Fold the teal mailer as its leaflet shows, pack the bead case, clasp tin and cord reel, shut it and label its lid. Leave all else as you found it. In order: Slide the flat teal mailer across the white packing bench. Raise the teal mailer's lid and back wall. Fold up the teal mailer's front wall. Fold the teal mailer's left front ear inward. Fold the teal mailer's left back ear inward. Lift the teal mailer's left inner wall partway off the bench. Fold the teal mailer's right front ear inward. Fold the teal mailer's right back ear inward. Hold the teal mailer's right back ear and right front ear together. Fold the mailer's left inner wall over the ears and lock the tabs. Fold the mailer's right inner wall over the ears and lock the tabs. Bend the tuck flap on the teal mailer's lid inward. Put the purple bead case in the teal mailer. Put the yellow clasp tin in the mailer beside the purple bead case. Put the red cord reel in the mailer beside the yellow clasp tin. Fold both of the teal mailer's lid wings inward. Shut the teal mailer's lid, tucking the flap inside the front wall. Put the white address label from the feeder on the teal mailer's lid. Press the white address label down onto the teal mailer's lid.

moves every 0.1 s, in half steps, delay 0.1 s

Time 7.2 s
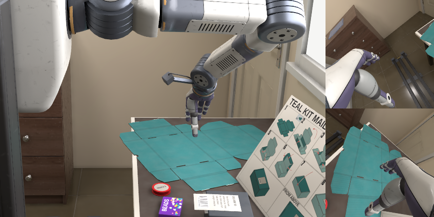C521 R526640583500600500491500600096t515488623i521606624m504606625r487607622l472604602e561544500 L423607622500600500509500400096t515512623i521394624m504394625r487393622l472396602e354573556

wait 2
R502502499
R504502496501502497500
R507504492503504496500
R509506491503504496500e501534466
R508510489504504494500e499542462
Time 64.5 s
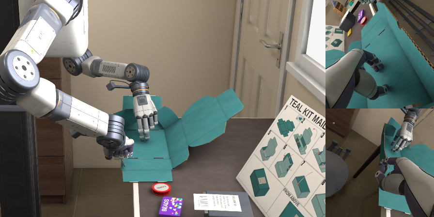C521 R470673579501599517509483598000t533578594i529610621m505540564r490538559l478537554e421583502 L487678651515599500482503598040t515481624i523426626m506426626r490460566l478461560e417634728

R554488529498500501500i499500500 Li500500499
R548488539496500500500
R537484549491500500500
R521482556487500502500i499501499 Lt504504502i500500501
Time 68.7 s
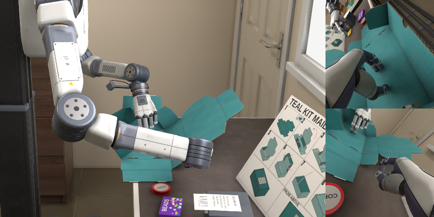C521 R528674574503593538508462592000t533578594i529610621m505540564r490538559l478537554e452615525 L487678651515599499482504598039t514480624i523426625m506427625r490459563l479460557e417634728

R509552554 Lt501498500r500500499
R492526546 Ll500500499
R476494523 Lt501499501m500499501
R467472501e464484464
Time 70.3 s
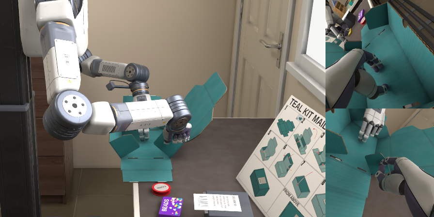C521 R512668599501599511509489599000t533578594i529608622m505540564r490538559l478537554e449611521 L487678651515599500482503598038t514480624i523426625m506427625r490459563l479460557e417634728

R530524552477500503500 Lm500499500
R533532544479500502500i500502499 Lt501499501r500500501l500500501
R524526526487500502500 Lt501500501
R510512511494500501500i500501500 Lr500500502
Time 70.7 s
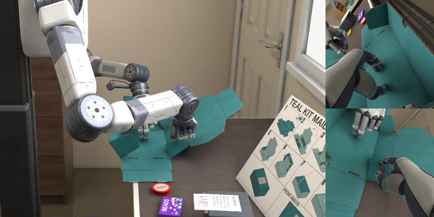C521 R517671609499600495509505599000t533578594i529610621m505540564r490538559l478537554e460617531 L487678651515599499482503598039t514480624i523426625m506427625r490459562l478460556e417634728

R497482495i499502500
R490452489i499500501 Ll501500501
R488432486i499500500
R486428485
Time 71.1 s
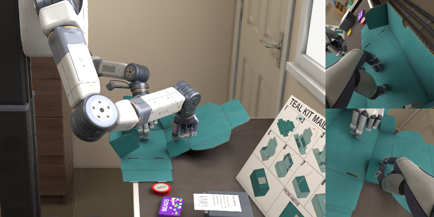C521 R517668609499600493509508599000t533578594i529611621m505540564r490538559l478537554e461617531 L487678651515599500482503598039t514480624i523426625m506426625r490459564l478460557e417634728

R480436474507500501500i500499500
R473450460515500499500
R468472444524500499500
R464492435532500498500
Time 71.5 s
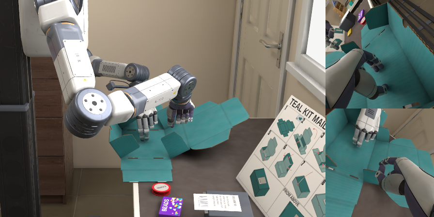C521 R513655604500600497509503600000t533578594i529610621m505540564r490538559l478537554e458610523 L487678651515599499482503598039t514480624i523426625m506426625r490459564l479460558e417634728

R464506431537500498500
R465508428537500498500
R465510428537500498500 Li501500500
R465510428537500498500 Lr500500501
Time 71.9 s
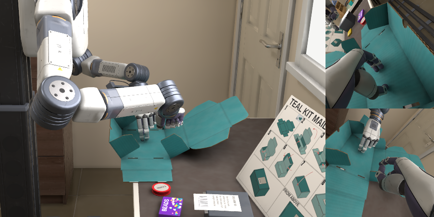C521 R504654590502597524509476597000t533578594i529610621m505540564r490538559l478537554e437596508 L487678651515599500482503598039t514480624i523426625m506426625r490459564l479460558e417634728

R465510428537500498500
R466508430535500498500
R475506454524500499500
R491504482511500499500
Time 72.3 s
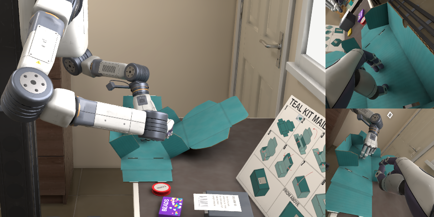C521 R496655576504588548508452587000t533578594i529610621m505540564r490538559l478537554e425595507 L487678651515599500482503598039t514480624i524426625m506426625r490459565l479460558e417634728

R502504499
hold
hold
hold
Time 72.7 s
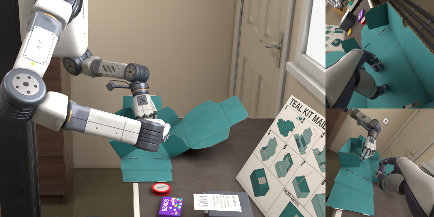C521 R496655575504587550508450586000t533578594i529610621m505540564r490538559l478537554e424596507 L487678651515599500482503598039t515480624i524426625m506426625r490459565l479460558e417634728

hold
Rt500496505m500500502
Rt497477522i498499502m500498517r500500501
Rt492448531i496497502m500519548r500500502l501501501
Rt486425523i496496502m500549556r500501505l501501503
Rt487442510m501560540
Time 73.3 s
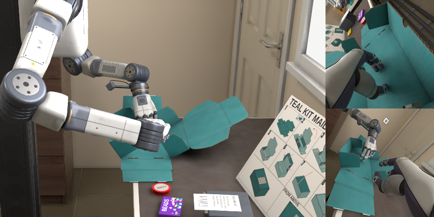C521 R496655575504587549508450586004t530555616i527609623m505539587r490538560l478537555e424596507 L487678651515599500482503598039t515480624i524426625m506426625r490459565l479460558e417634728

Rt489460498i499499501m501543513l500501504
Rt494480496m501525501
Rr500501501l500501501
Rr500501501l501501501
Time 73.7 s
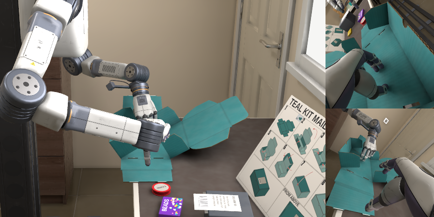C521 R496655575504587549508450586096t516492624i524607624m506600626r490539564l478538559e424596507 L487678651515599500482503598039t515480624i524426625m506426625r490459565l479460558e417634728

R503500501501500502500m500502499r500501501
R510500511509506513500r500501501
R519502524517516530500r500501501
R524504535521522539500
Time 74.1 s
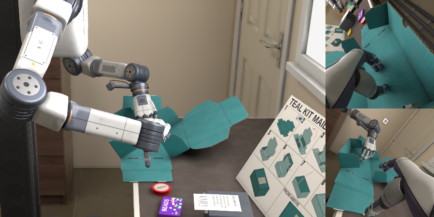C521 R496655576502586551511449585096t515488623i524606624m506606625r490540565l479539560e425596508 L487678651515599500482503598039t514480624i524426625m506426625r490459565l479460558e417634728

R525504537522522540500
R522502536525522541500
R524502535525522541500
R524504535523522542500
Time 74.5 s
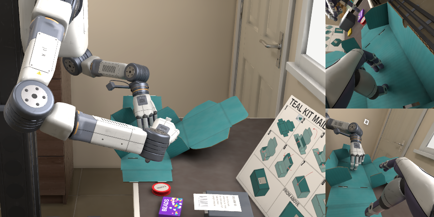C521 R500655584488575565538443573096t515488623i524606624m506606625r490540566l479539560e428604512 L487678651515599500482503598039t515480624i524426625m506426625r490459565l479460558e417634728

R522506536523522542500e507526519
R520504537523524542500
R522504536524524539500
R520506537524522539500e491534531
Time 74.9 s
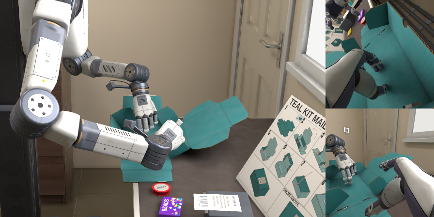C521 R503655591479558579565448555096t515488623i524606624m506606625r490540566l479539560e429610517 L487678651515599500482503598039t515480624i524426625m506426625r490459565l479460558e417634728

R520506537522522540500e486538536
R519506535522522540500e483534533
R519506535522522540500e478536537
R518506536522522540500
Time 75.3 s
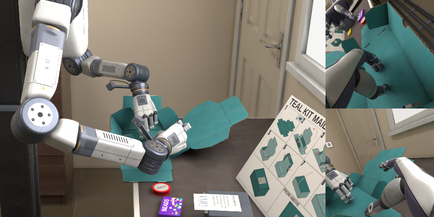C521 R507654599479538590586462536096t515488623i524606624m506606625r490540566l479539560e427617523 L487678651515599500482503598039t514480624i524426625m506426625r490459565l479460558e417634728

R519504538525524541500e477528536
R519504538525524541500e477528538
R519504538522522540500e479524535
R512504525513514527500e489512519
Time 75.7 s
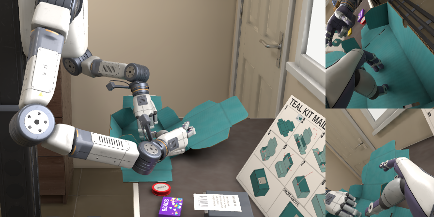C521 R511654607486516598598485516096t515488623i524606624m506606625r490540566l479539560e423623531 L487678651515599500482503598039t515480624i524426625m506426625r490459565l479460558e417634728

R505504511506506513500e496504506
R504502503e498500501
hold
hold
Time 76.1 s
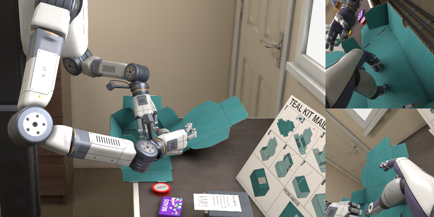C521 R512654611491508599600497509096t515488623i524606624m506606625r490540566l479539560e421625533 L487678651515599500482503598039t515480624i524426625m506426625r490459565l479460558e417634728

hold
R495510507499500516500
R487518515497500530500
R478522515497500535500
R474520511499500530500
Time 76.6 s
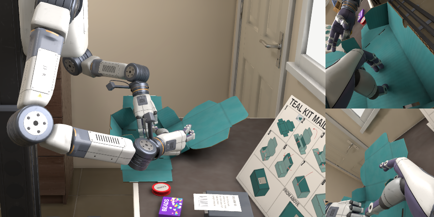C521 R510656612490508599599507509096t515488623i524606624m506606625r490540566l479539560e422623531 L487678651515599500482503598039t515480624i524426625m506426625r490459565l479460558e417634728

R470512503499500516500
R469502500498500501500
R468496498499500494500
R466496499501500493500e465494502
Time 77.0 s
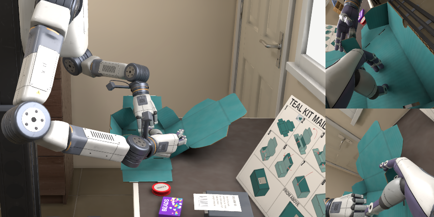C521 R504658613489508599598519509096t515488623i524606624m507607625r490540566l479539560e420620527 L487678651515599500482503598039t515480624i524426625m506426625r490459565l479460558e417634728

R468498498502500495500m499499501
R467500496500498496500
R467502496
R468504498499500503500
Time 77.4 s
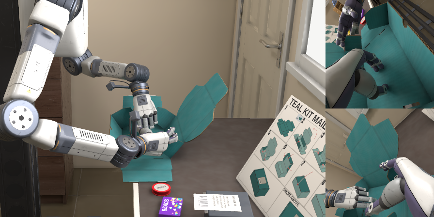C521 R497657613489508599599514509096t515488623i524606624m507608625r490540566l479539560e413618527 L487678651515599500482503598039t515480624i524426625m506426625r490459565l479460558e417634728

R468504498501500506500m498498500
R468506498500500509500
R470508497501500511500
R470510497499500512500t500501500i500499500m498498500
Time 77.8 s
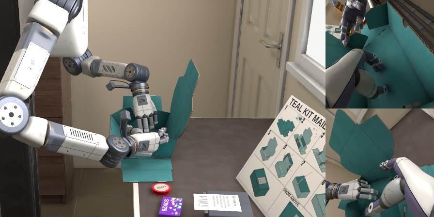C521 R490657612489508599598517509096t515488623i524606624m507606625r490540566l479539560e407616526 L487678651515599500482503598039t515480624i524426625m506426625r490459565l479460558e417634728

R479516497500500500500
R488520499502500481500i500499500m498497500
R498520501502500472500e475532548
R503518501501500470500t500503501i500497501m498495500e486532545
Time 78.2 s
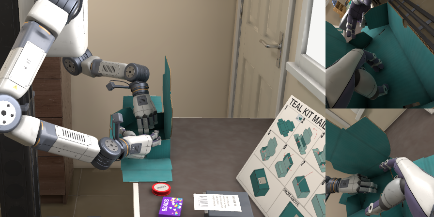C521 R485660611489508599598515509096t515489623i524605624m507605625r490540566l479539560e402616529 L487678651515599500482503598039t514480624i524426625m506426625r490459565l479460558e417634728

R514512502502500477500
R523506502503500483500t500505502i500496501m499497501
R526504503502500486500t497509502i500496501m500498501r500500499l500500499
R521506501501500488500t497509502i500496501r500500497l500500497
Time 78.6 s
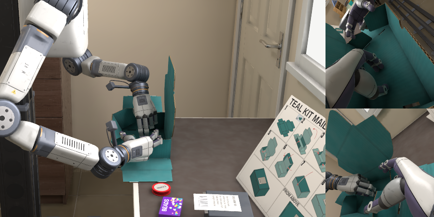C521 R486662612491508599600497510095t518491624i524602625m506601625r490540566l479539560e401621536 L487678651515599500482503598039t514480624i524426625m506426625r490459565l479460558e417634728

R516508501501500493500
R513508500500500496500r500500497l500500497
R512506501499500494500r500500497l500500498
R510508502501500493500
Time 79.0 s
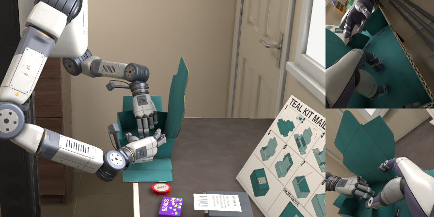C521 R489662612491508599599491510083t519500626i524598626m508599626r490540563l479540557e403624539 L487678651515599500482503598039t514480624i524426625m506426625r490459565l479460558e417634728

R510508502501500493500r500501498l501501498
R512508501501500493500
R511510499500500491500
R509512500501500488500
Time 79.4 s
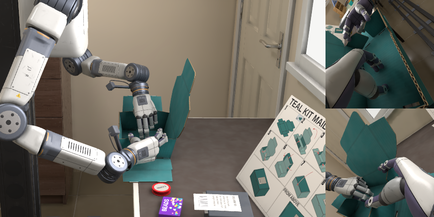C521 R490662612491508599598485510082t520502626i524598626m508599626r490541560l479540555e403626541 L487678651515599500482503598039t514480624i524426625m506426625r490459565l479460558e417634728

R507514501501500488500
R505514502500500491500
R504512500499500494500
hold
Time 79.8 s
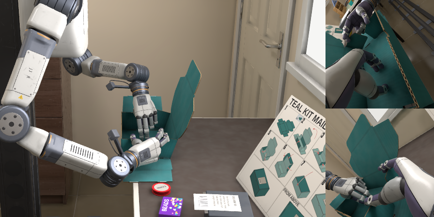C521 R492663612492508599597478510079t523505627i524598626m508600626r490541560l479541554e405628544 L487678651515599500482503598039t514480624i524426625m506426625r490459565l479460558e417634728

hold
Ll500501501
hold
L499514503t501501500
L499496503t501502500i500499500m500499500
L499468507492502502500t501504500i500498500m500497500r500500501e497494513
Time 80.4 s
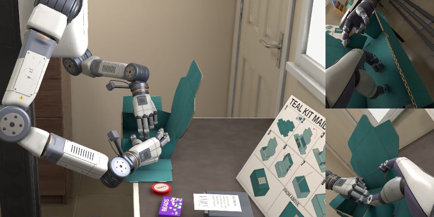C521 R492664612492508599597476510078t524506627i524598626m508600626r490541560l479541554e405628545 L487678651515599500482503598038t514479624i524425625m506426625r490459565l479461559e417634728

R500510500 L500438513481504503500m500497500l500500501e499484530
L497418521473508504500e502476546
L496406529465512506500e504468558
L495402536460512509500e501464560
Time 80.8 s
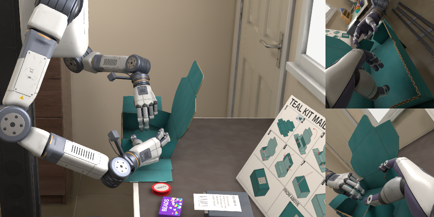C521 R492664612492508599597476510079t524505627i524598626m508600626r490541560l479541554e405628545 L486668653513599489485513598044t515483624i524424625m506423625r490459566l478461560e417632734

L496402542457512508500e493462557
L493416559457510508500e477460554
L491438580460506504500e458460550
L490460601461504502500e443460542
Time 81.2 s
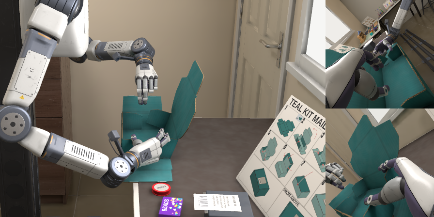C521 R492664612492508599597476510079t524505627i524598626m508600626r490541560l479541554e405628545 L484646663505590457491543590045t515483624i524423625m506423625r490459566l478461560e413622748

L489474613463502498500e441466529
L489482617465500497500
L489488617466500499500
L489500614468500498500
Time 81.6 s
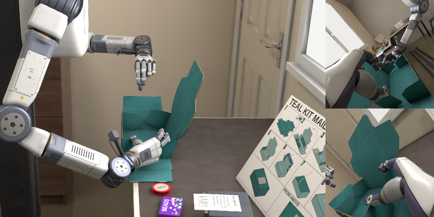C521 R492664612492508599597476510079t524505627i524598626m508600626r490541560l479541554e405628545 L482640685507576436493565576045t515483624i524423625m506423625r490459566l478461560e401616752

L489522608472502498500
L490550594479502499500
L494576570487502500500
L494592552
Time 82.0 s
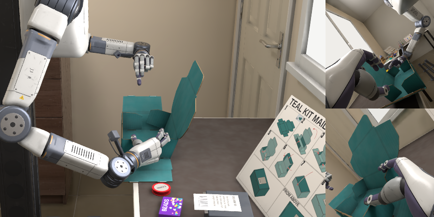C521 R492664612492508599597476510079t524505627i524598626m508600626r490541560l479541554e405628545 L480643703508565424494576564045t515483624i524423625m506423625r490459566l478461560e400617751

L494596543498500501500e532518489
L497588526498500501500
L502580499
L503556474
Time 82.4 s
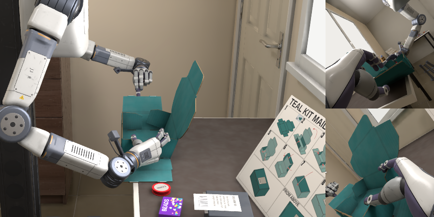C521 R492664612492508599597476510079t524505627i524598626m508600626r490541560l479541554e405628545 L479663712508561421494579561045t515483624i524424625m506423625r490459566l478461560e408622747

L504524462
L503494461
L503472461
L504464454m500501501
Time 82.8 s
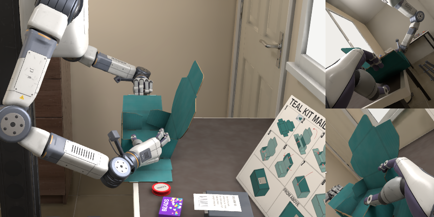C521 R492664612492508599597476510079t524505627i524598626m508600626r490541560l479541554e405628545 L480666706508561421495579561045t515483624i524424625m506422625r490459566l478461560e407624744

L506464448
L505466446m500503500
L505468446m500502500e487498497
L505472446
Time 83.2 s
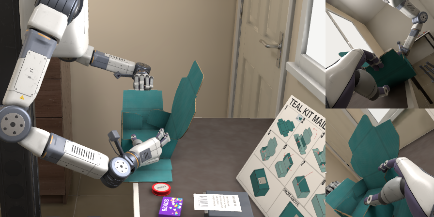C521 R492664612492508599597476510079t524505627i524598626m508600626r490541560l479541554e405628545 L480660697507561421495579561045t515483624i524424625m506424626r490459566l478461560e404624743

R497512499500500504500 L505476446
R496512500499500507500 L506480444
R493514499497500508500 L505484442
R493514499497500508500 L504490454
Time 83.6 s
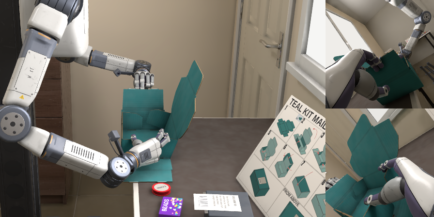C521 R492664612492508599597478510079t524505627i524598626m509601626r490541560l479541554e405628545 L481655686507561421494579561044t515483624i524424625m506425625r490459566l478461560e403625741

R494516501498500510500 L504494476m500498500
R494516501
hold
hold
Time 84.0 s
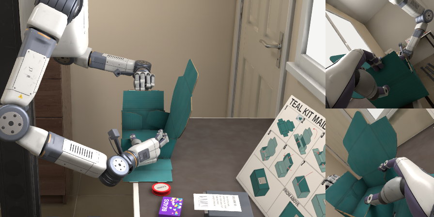C521 R491664612492508599598482510077t524507627i524598626m511601625r490541560l479541554e404627544 L482653680507561421495579561044t515483624i524424625m506424625r490459566l478461560e403626739

R497514499500500504500
Li500499500
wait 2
L499502498
hold
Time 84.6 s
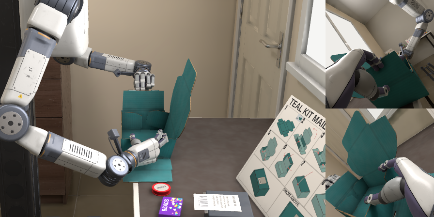C521 R491664613491508599598482510077t524507627i524598626m511601625r490541560l479541554e404627544 L482653680507561421494579561045t515483624i524424625m506424625r490459566l478461560e403626739

hold
L502500499
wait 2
R497518495497500513500 Li501499501
R498520492496500520500
R498520492497500517500
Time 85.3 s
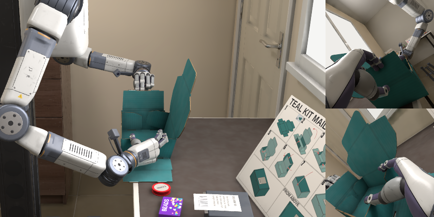C521 R490664612491508599598484510077t524507627i524598626m512601625r490541560l479541554e404627543 L482653680507561421494579561045t515483624i524424625m506423625r490459566l478461560e403626739

hold
Li500499500
hold
Li500499499
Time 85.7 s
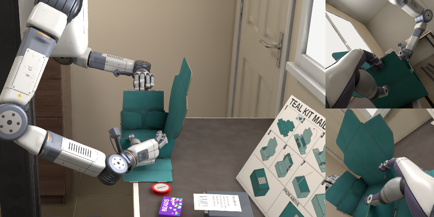C521 R490664612491508599599488510078t524506627i525597626m514600625r490541560l479541554e404626542 L482653680507561421495579561045t515483624i524424626m506423625r490459566l478461560e403626739

L499500489503494496500t500502501i499496499m500498500
L494500474509484487500
L490500462514478484500t500504501i499492500m500496500
L492504457516482488500t500503500i500493500
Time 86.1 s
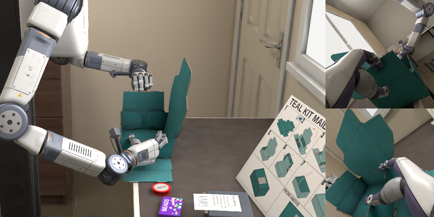C521 R490664612491508599599488510078t524506627i525597626m514600625r490541560l479541554e404626542 L481653676519565426494576565050t515486625i523420625m506421625r490459566l478461560e396626737

L499510458519490493500t500505500i500491500m500495500
L504518458521494497500i501492500m500496500e494498501
L504522462525494497500t500505500i501490500m500494500e496496504
L503526470530492494500m500496500
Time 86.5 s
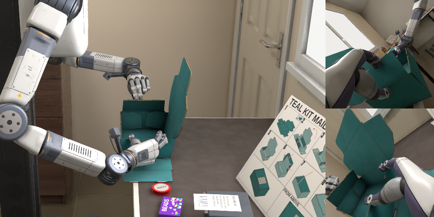C521 R490664612491508599599488510078t524506627i525597626m514600625r490541560l479541554e404626542 L481656669525572436493568573061t515490625i523413625m507416625r490459566l478461560e393626736

L501528475534492492500t500503500
L500530478536492491500
L500528482535492489500t500499500i500505500m500502500
L502526486532492489500
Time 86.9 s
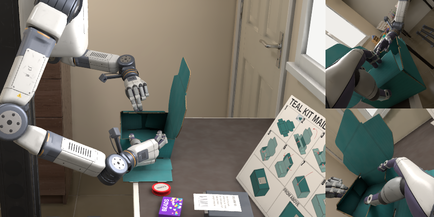C521 R490664612491508599599488510077t524506627i525597626m514600626r490541560l479541554e404626542 L481662665533584456492549587068t515494625i524407625m507413625r490459566l478461560e392625736

L503526492528494489500t500497500i500507501m500504500
L503524496524496490500i500507501
L502522499522496491500t500497500m500505500
L502520499521496492500i500499500
